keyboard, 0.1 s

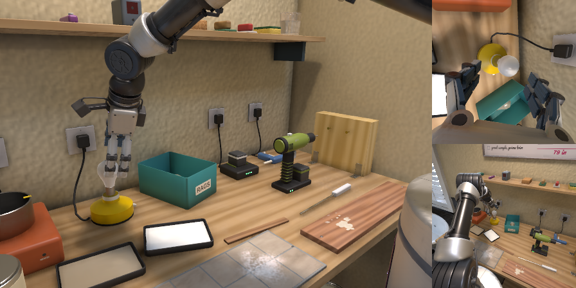R -235 236 674, -30 89 35, -26 -43 87, 93. Camera 404, 0 29 96, 100 0 0

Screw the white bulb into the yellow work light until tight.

> d9 r5 s6 z7
